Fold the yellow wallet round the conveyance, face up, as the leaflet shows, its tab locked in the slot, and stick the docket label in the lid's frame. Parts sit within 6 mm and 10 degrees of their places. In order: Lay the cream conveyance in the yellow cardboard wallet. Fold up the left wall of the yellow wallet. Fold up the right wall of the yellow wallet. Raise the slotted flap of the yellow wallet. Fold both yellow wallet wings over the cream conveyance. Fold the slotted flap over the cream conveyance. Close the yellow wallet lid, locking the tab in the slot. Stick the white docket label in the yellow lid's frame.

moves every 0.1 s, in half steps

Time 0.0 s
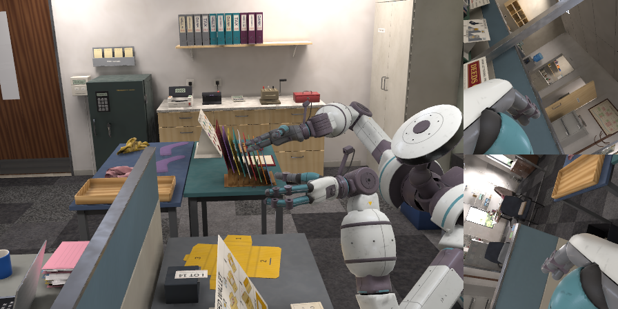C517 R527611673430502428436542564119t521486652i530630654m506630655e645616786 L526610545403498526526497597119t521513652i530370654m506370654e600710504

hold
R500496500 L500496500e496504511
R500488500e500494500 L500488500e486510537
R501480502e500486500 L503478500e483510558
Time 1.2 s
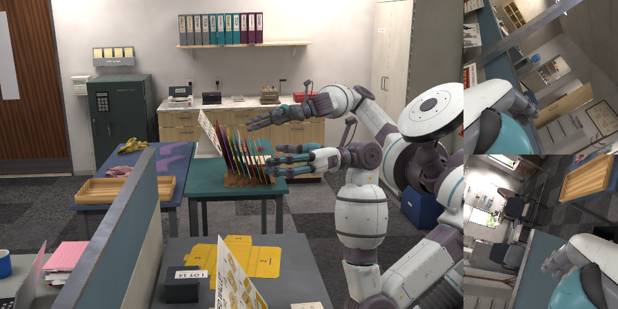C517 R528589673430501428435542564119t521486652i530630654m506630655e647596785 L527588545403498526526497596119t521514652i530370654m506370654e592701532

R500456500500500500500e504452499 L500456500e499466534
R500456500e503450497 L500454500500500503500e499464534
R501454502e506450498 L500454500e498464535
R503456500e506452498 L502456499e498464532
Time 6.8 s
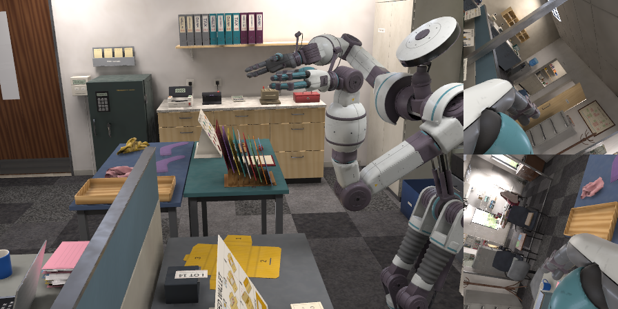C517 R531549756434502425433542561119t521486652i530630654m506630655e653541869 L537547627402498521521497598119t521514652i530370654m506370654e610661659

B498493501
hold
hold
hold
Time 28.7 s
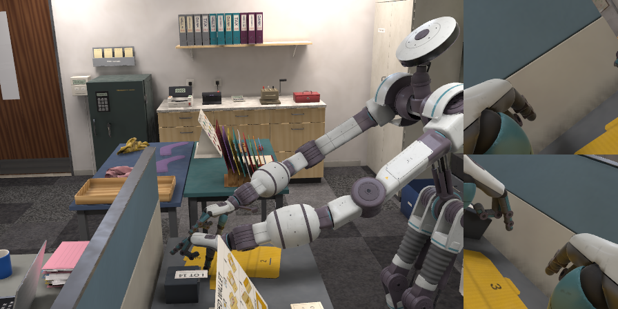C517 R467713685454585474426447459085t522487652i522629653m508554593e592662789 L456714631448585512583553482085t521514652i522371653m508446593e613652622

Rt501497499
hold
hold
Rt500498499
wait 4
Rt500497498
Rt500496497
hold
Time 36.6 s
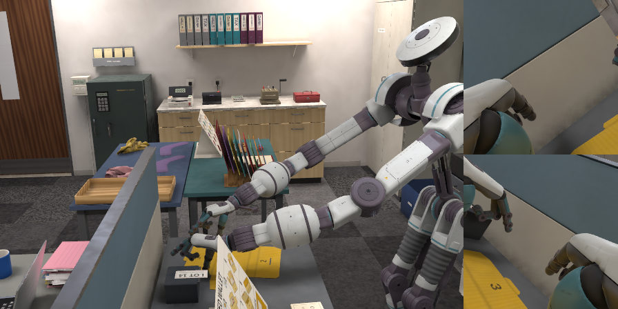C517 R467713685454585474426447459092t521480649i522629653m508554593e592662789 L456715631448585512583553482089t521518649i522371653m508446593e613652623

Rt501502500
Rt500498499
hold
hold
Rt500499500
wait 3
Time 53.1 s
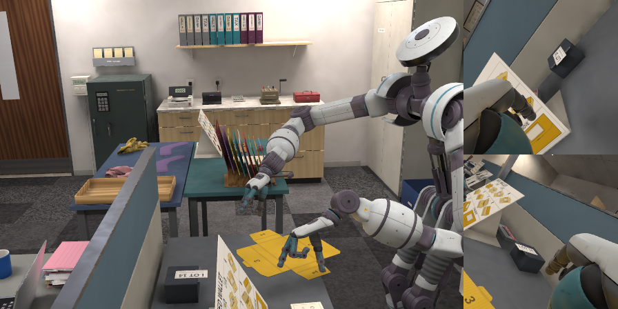C517 R515689688473590465445456429085t521487652i522629653m508554593e589626828 L552696585486592462597520511085t522514652i522371653m508446593e693687593

L506516397479500481500
L506518397479500481500
L506518400481498482500
L507520404482498481500
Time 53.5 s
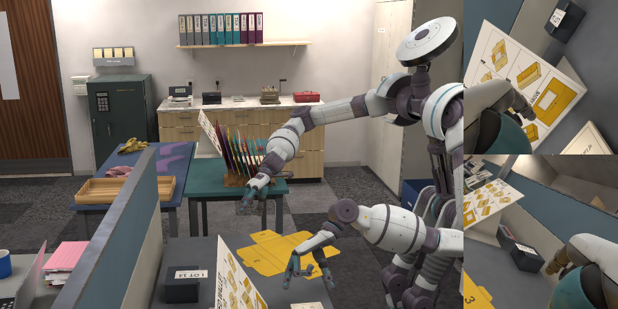C517 R515689688473590465445456429085t521487652i522629653m508554593e589626828 L554700562499586449599507509085t522514652i522371653m508446593e692679583

L504518417485500484500
L504512432487500487500
L503508462492500493500
hold
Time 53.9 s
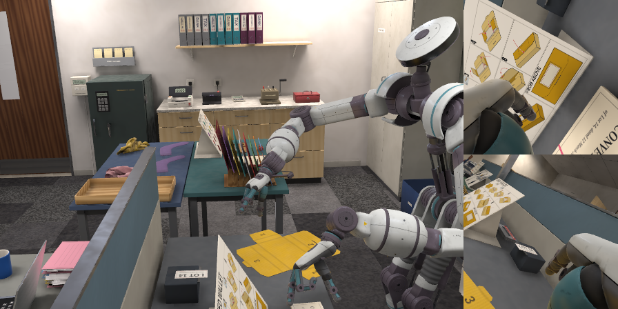C517 R515689688473590465445456429085t521487652i522629653m508554593e589626828 L555702550505582443600500509085t522514652i522371653m508446593e690675579

hold
hold
hold
hold
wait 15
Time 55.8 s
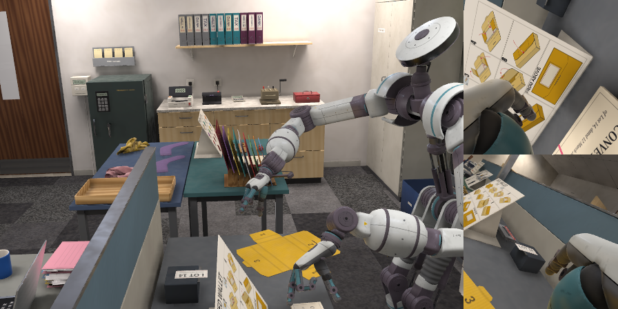C517 R515689688473590465445456429085t521487652i522629653m508554593e589626828 L555702550505582443600500509085t522514652i522371653m508446593e690675579

L500520500
L502542499
L502558499500502500500
L499558498
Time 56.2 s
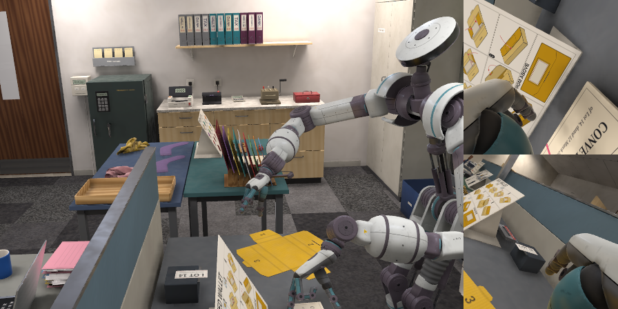C517 R515689688473590465445456429085t521487652i522629653m508554593e589626828 L555711550505582443600500508085t522514652i522371653m508446593e691677581

L500556500
L501548502
L501536502
L500526500
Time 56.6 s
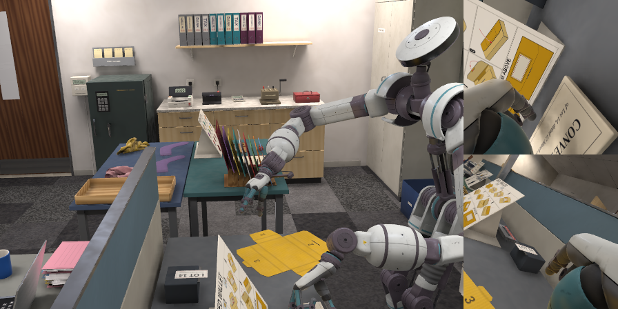C517 R515689688473590465445456429085t521487652i522629653m508554593e589626828 L555721550505582443600500508085t522514652i522371653m508446593e692680583

L500514500
L500506500
L500500500
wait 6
Lt500497501i500510502
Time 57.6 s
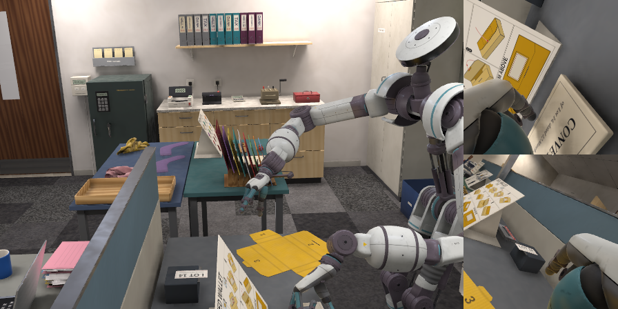C517 R515689688473590465445456429085t521487652i522629653m508554593e589626828 L555722550505582443600500508085t522514652i522371653m508446593e692680584

Lt500494501i500513502
Lt500491501i500515501
Lt500490500i500507500
Lt499490500i499505500
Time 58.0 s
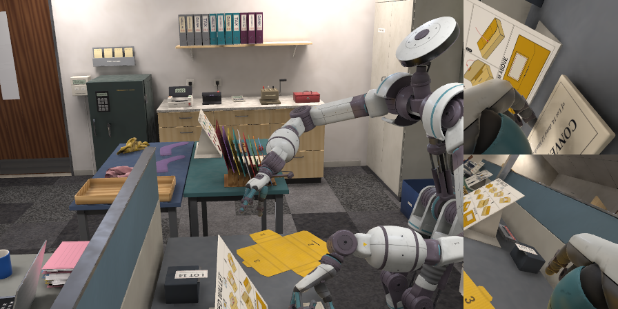C517 R515689688473590465445456429085t521487652i522629653m508554593e589626828 L555722550505582443600500508068t522504653i522386654m508446593e692680584

Lt499499501i499504501
Lt499494502i500511501m500500497
Lt500488502i501518501m500501496
Lt501482502i502518500m500501496
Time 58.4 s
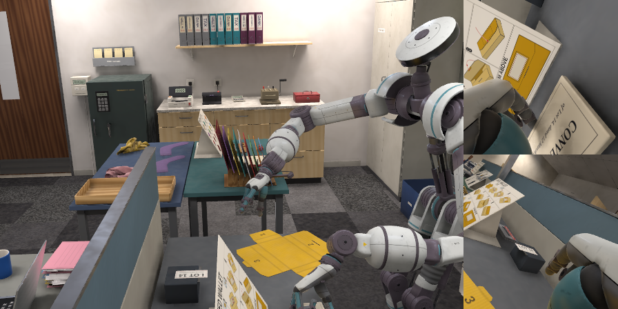C517 R515689688473590465445456429085t521487652i522629653m508554593e589626828 L555722550505582443600500508066t521504654i521389655m508446590e692680584

Lm500500496
Lm500500496
Lm500500496
Lm500500496
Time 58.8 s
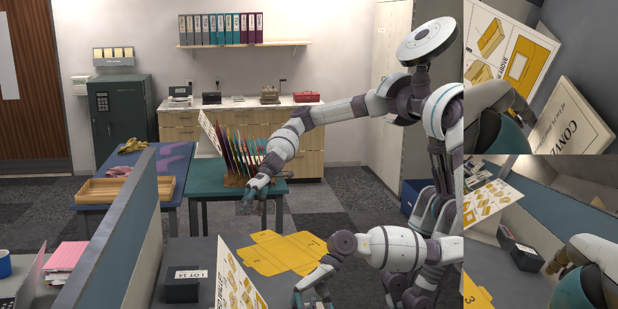C517 R515689688473590465445456429085t521487652i522629653m508554593e589626828 L555722550505582443600500508066t522504654i522389655m508447585e692680584

hold
Lm501500496
hold
Lm500499497
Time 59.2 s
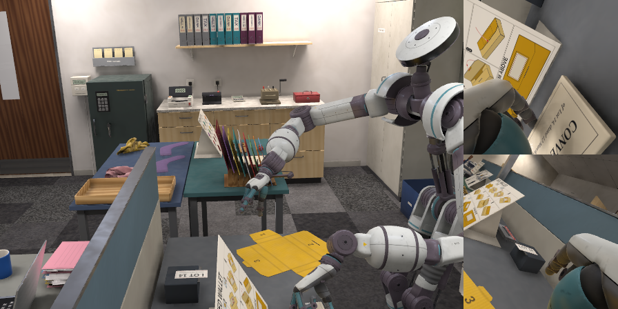C517 R515689688473590465445456429085t521487652i522629653m508554593e589626828 L555722550505582443600500508066t522504654i522389655m509446580e692680584

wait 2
Lm500499498
hold
L500492503500502500500e502490490
L501476504500504500500
L500466513500510500500
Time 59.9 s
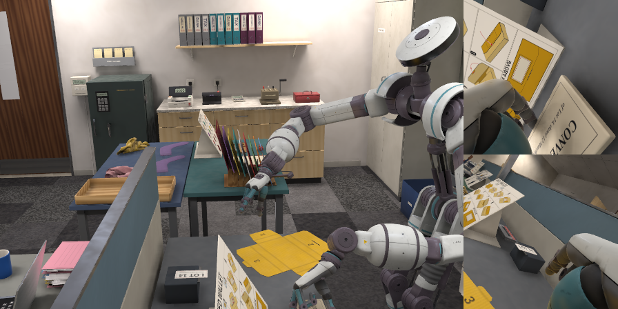C517 R515689688473590465445456429085t521487652i522629653m508554593e589626828 L555719550503582442600500506067t522504654i522389655m509445578e693678582

L500470526500516500500
L502476540500524500500
L502482547502532499500
L502486550502534499500
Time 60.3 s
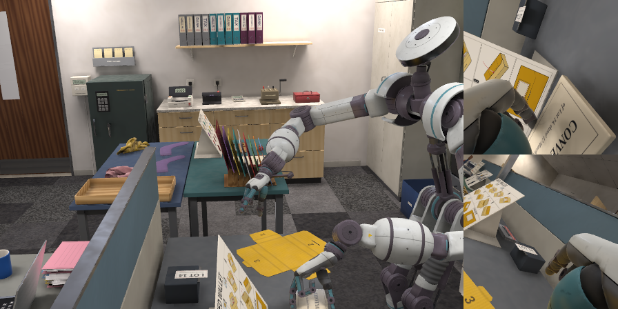C517 R515689688473590465445456429085t521487652i522629653m508554593e589626828 L555714559492582443599500486067t522504654i522389655m509445578e697675578

L502488550500536500500
L502492553500536500500
L502492553502536499500
L502492553503536500500
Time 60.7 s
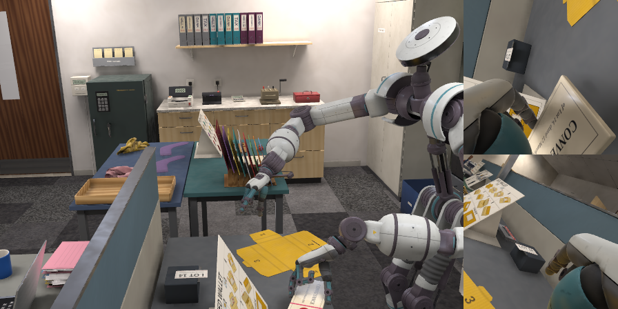C517 R515689688473590465445456429085t521487652i522629653m508554593e589626828 L555712571478581446592499461067t522504654i522389655m509445578e701669572

L500492551503536500500
L502494553502538499500
L500492551502538499500
L499494552502536499500
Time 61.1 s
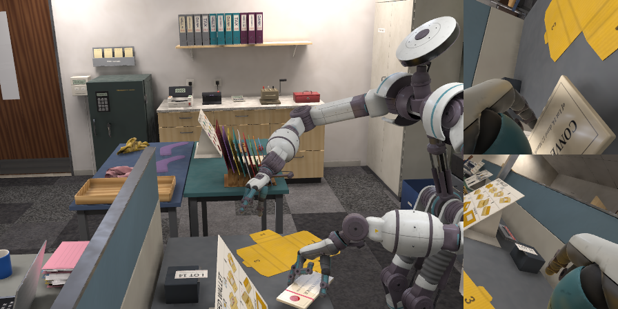C517 R515689688473590465445456429085t521487652i522629653m508554593e589626828 L555711583464581454578499438067t522504654i522389655m509445578e703661566

L499492552503536500500
L500494551503536500500
L499492550503536500500
L499494550502538499500
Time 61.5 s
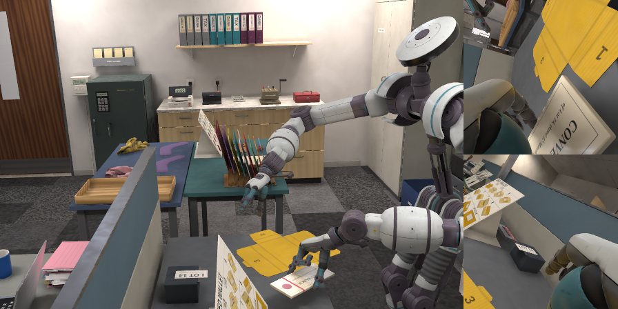C517 R515689688473590465445456429085t521487652i522629653m508554593e589626828 L554710593455582464562500422067t522504654i522389655m509445578e701654562

L498494551502538499500
L498496551502536499500
L498496551502536499500
L498496551502536499500
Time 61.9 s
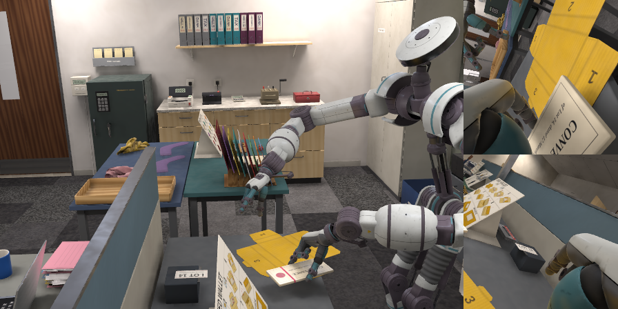C517 R515689688473590465445456429085t521487652i522629653m508554593e589626828 L553708606446582479536499407067t522504654i522389655m509445578e697651560

L498496551500536500500
L498498551500538500500
L498496551502538499500
L498498551502536499500
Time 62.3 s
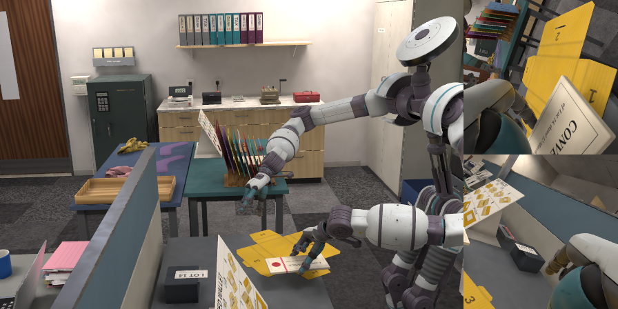C517 R515689688473590465445456429085t521487652i522629653m508554593e589626828 L553708617443582495509500400067t522504654i522389655m509445578e691653562

L496498549502536499500
L496498552502536499500
L495498551499536498500
L496500549499536498500
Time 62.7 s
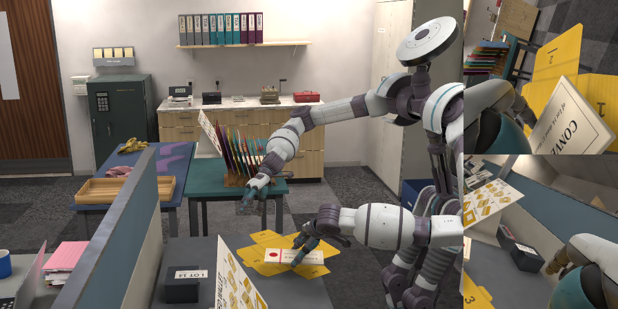C517 R515689688473590465445456429085t521487652i522629653m508554593e589626828 L553708628443582508485500401067t522504654i522389655m509445578e682656566

L495500551500536500500
L495500551500536500500
L495500551499534498500
L496500552500534497500
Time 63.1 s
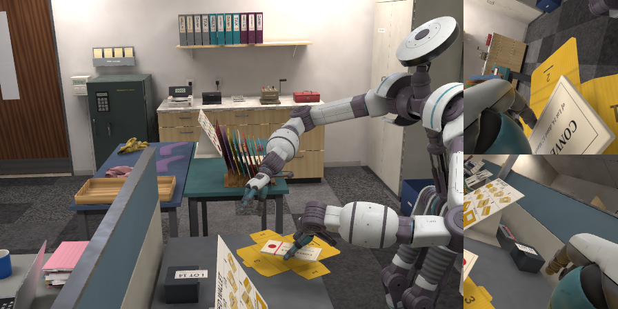C517 R515689688473590465445456429085t521487652i522629653m508554593e589626828 L552708641448582525457500410067t522504654i522389655m509445578e672659572

L496502552499536498500
L495502551499536498500
L495502551499536498500
L495502551499536498500
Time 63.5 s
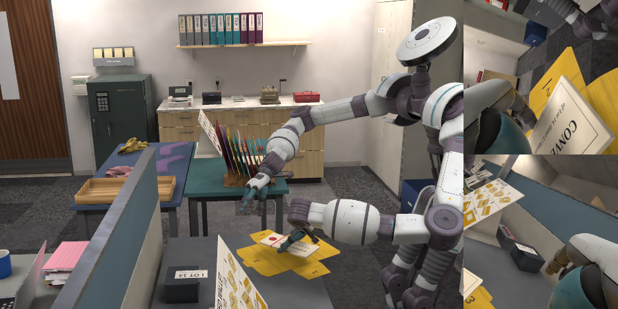C517 R515689688473590465445456429085t521487652i522629653m508554593e589626828 L551708651455582536436500423067t522504654i522389655m509445578e660661579

L493504552499536498500
L493504552499534498500e439496536
L493504552499534498500e442494537
L495502545500530500500e448496537
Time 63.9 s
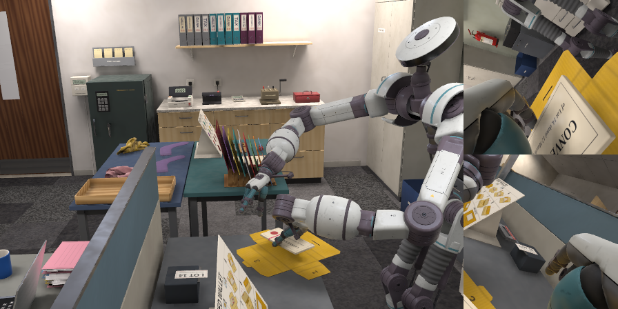C517 R515689688473590465445456429085t521487652i522629653m508554593e589626828 L550709664468582548417500445067t522504654i522389655m509445578e647661587

L496502539500526500500
L497502525499518498500
hold
hold
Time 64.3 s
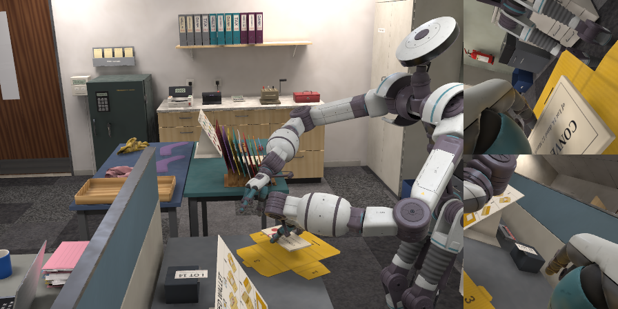C517 R515689688473590465445456429085t521487652i522629653m508554593e589626828 L550709668474582551411500454067t522504654i522389655m509445578e641661593

L502500499
hold
hold
hold
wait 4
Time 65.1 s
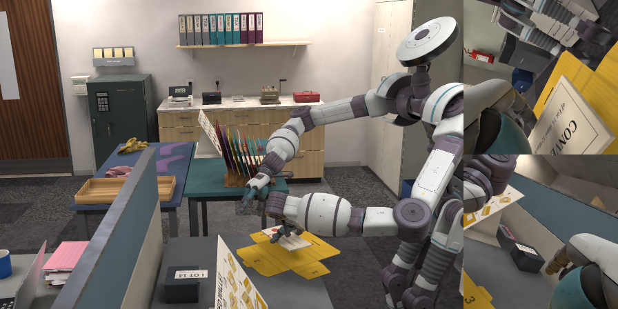C517 R515689688473590465445456429085t521487652i522629653m508554593e589626828 L550710668474582551411500453067t522504654i522389655m509445578e641661593

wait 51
L501514502
L505530503
L507542505
L505542503
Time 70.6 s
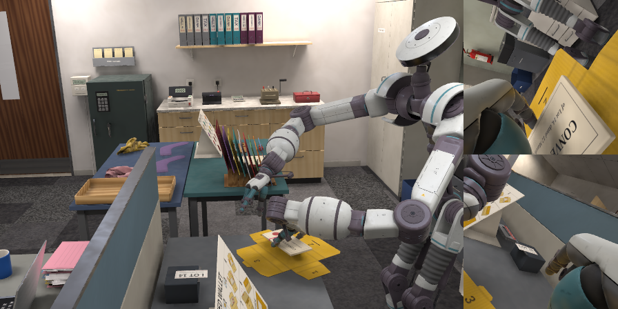C517 R515689688473590465445456429085t521487652i522629653m508554593e589626828 L551715669474582551411501454067t522504654i522389655m509445578e642663594

L504538502
L504532502
L501524502
L500516500
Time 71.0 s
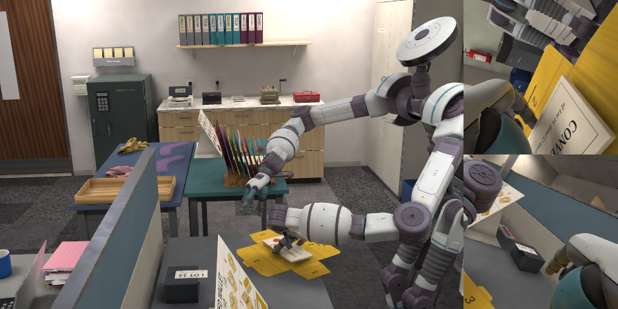C517 R515689688473590465445456429085t521487652i522629653m508554593e589626828 L552722669474582551411501454067t522504654i522389655m509445578e643665596

L500508500
hold
hold
hold
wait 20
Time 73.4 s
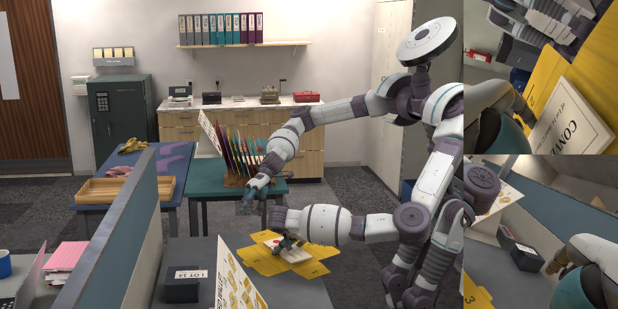C517 R515689688473590465445456429085t521487652i522629653m508554593e589626828 L552723669474582551411501453067t522504654i521389655m509445578e643666596

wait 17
Lt499482502
R499500498e508520501
Re516540500
Re520550502
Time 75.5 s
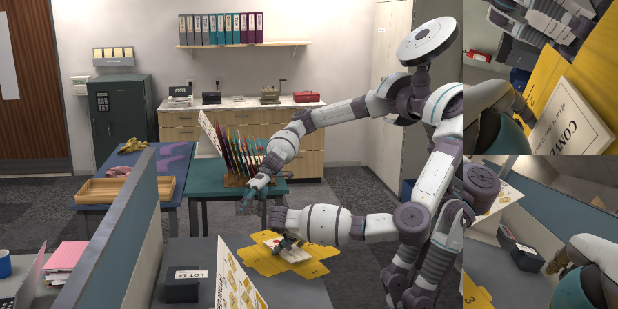C517 R515689688473590465445456429085t521487652i522629653m508554593e591630827 L552723669474582551411501453067t521504654i521389655m509445578e643665596

Re521552501
Re524556498
Re526556494
R500500500e528558493
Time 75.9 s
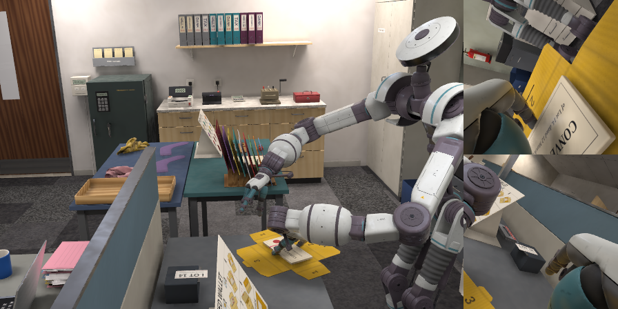C517 R515689688473590465445456429085t521487652i522629653m508554593e595641827 L552723669474582551411501453067t521504654i521389655m509445578e643666596

Re528560490
R502502499e530562486
Re530564483
Re532564479
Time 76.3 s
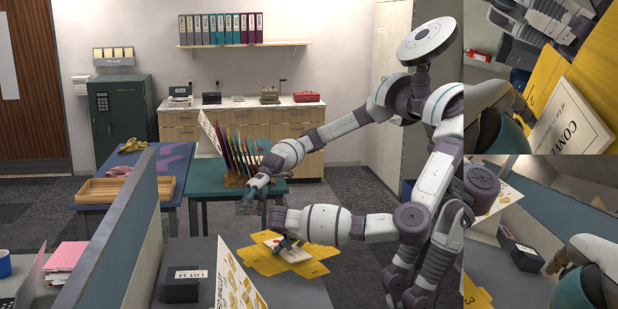C517 R515688688473590465445456429085t521487652i522629653m508554593e601653824 L552723669474582551411501453067t521504654i521389655m509445578e643666596

Re533566474
Re534564469
Re536566465
Re537566460
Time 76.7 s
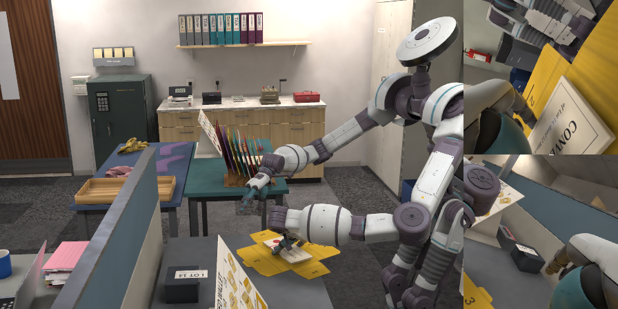C517 R515688688473590465445456429085t521487652i522629653m508554593e609667818 L552723669474582551411501453067t521504654i521389655m509445578e643666596

R500502497e537566454
Re538562448
Re528542462
R500500500
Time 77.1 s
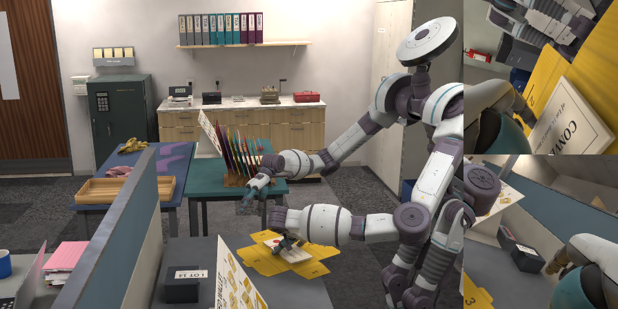C517 R515688688473590465445456429085t521487652i522629653m508554593e616679809 L552723669474582551412501453067t521504654i521389655m509445578e643666596

hold
hold
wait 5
Lt500487502i501513501
Lt500496501i500504501
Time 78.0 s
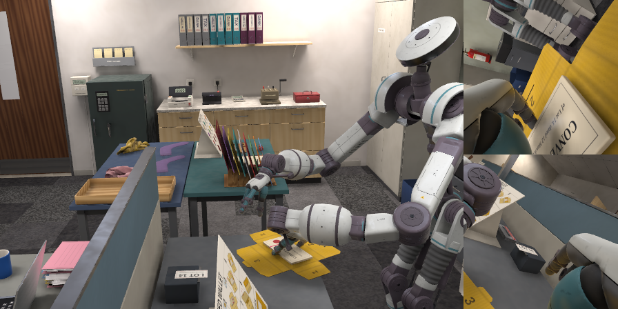C517 R515689688473590465445456429085t521487652i522629653m508554593e616679809 L552723669474582551411501453067t521504654i521389655m509445578e643666596

Lt500501500i500499500
hold
hold
Lt499500500i500499500
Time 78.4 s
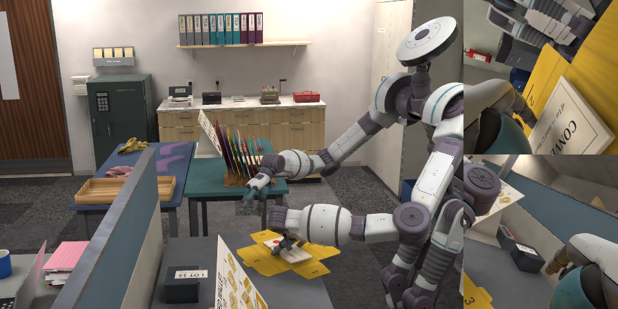C517 R515689688473590465445456429085t521487652i522629653m508554593e616679809 L552723669474582551411501453070t521506654i521387654m509445578e643666596

Lt499502500i500497500
Lt500507499i500491500m500501504
Lt501507499i501489500m500501507
Lt501505499i501494500m500500507
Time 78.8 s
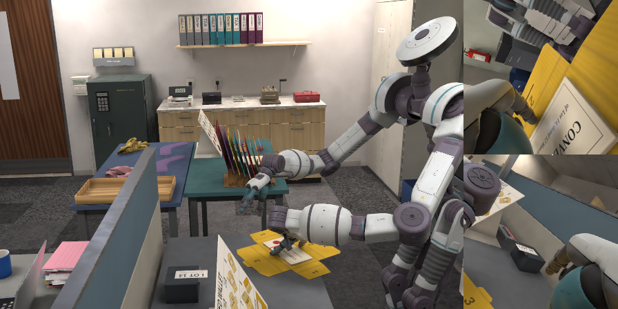C517 R515689688473590465445456429085t521487652i522629653m508554593e616679809 L552723669474582551411500453082t521513652i521376654m509446583e643666596

Lt500501500i500496500m500500508
Lm500500507
Lt500499500m500500506
Lt500498501
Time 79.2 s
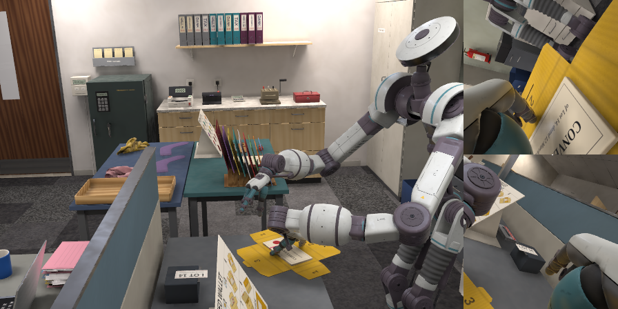C517 R515689688473590465445456429085t521487652i522629653m508554593e616679809 L552723669474582551411500453081t522512652i521375654m509446592e643666596

L500498500t500498501m500500502
L500494500
L500486500
L500476500
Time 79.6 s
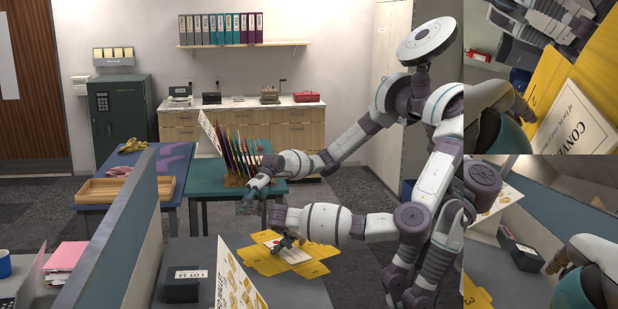C517 R515689688473590465445456429085t521487652i522629653m508554593e616679809 L552721669474582551412500453079t522510653i521376654m509446593e643665595

L500466500e497486487
L500462500
L500464500
L500478500
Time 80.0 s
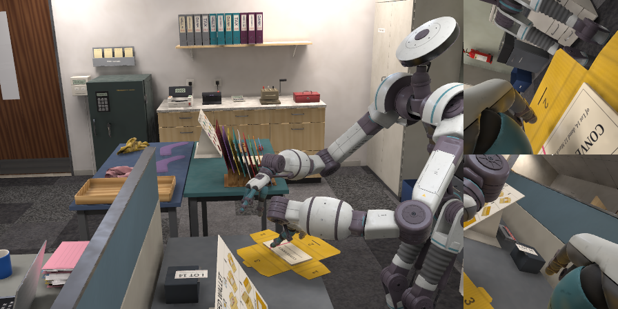C517 R515689688473590465445456429085t521487652i522629653m508554593e616679809 L552714669474582550412500453079t522510653i521376654m509446593e642663593

hold
hold
hold
hold
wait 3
